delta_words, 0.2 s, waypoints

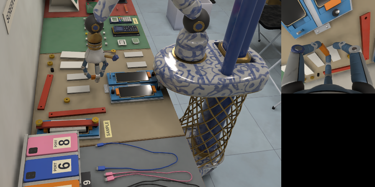R -145 818 1030, 0 100 -7, -69 -5 -72, 39, tips 0 -30 146, 20 11 144, -25 15 146. Base. Camera 892, 4 66 75, 100 -7 0

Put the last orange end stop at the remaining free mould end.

R right 22 up 5 away 16 tipaway 1 ccw 18 close 15t500504499i500500500m503495498 B500500500
